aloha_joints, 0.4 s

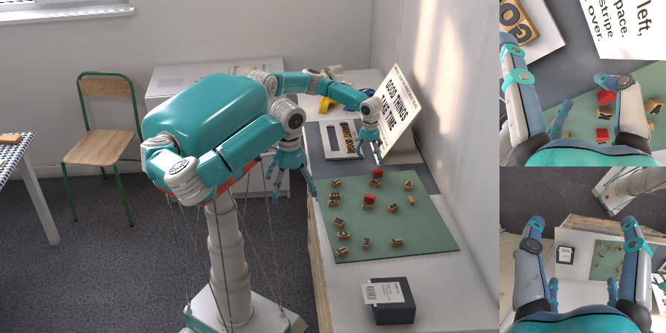R joints 99 53 -60 90 -72 110 154, 446 -182 439, 0 0 -100, 0 100 0, 126, tips 0 -73 123, 72 0 123, 0 72 123, -72 0 123. L joints 3 70 -9 99 -110 87 68, 348 540 78, 0 0 -100, 56 83 0, 49, tips 0 31 123, 96 0 109, 0 -31 123, -96 0 108. Torso joints 546. Base. Camera 1056 -1094 1288, -52 63 -58, 81 59 -8
[0.051, 1.223, -0.151, 1.725, -1.928, 1.522, 1.189, 0.39, 0.000, 0.031, 0.123, 0.096, 0.000, 0.109, 0.000, -0.031, 0.123, -0.096, 0.000, 0.108, 1.728, 0.918, -1.041, 1.579, -1.251, 1.917, 2.692, 1.00, 0.000, -0.073, 0.123, 0.072, 0.000, 0.123, 0.000, 0.072, 0.123, -0.072, 0.000, 0.123, 0.546, 0.000, 0.000, 0.000]

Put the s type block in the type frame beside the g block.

[0.443, 0.997, -0.386, 1.590, -2.066, 1.678, 1.480, 0.39, 0.000, 0.031, 0.123, 0.097, 0.000, 0.108, 0.000, -0.031, 0.123, -0.096, 0.000, 0.109, 1.728, 0.917, -1.041, 1.577, -1.250, 1.918, 2.691, 1.00, 0.000, -0.073, 0.123, 0.072, 0.000, 0.123, 0.000, 0.072, 0.123, -0.072, 0.000, 0.123, 0.546, 0.000, 0.000, -0.001]
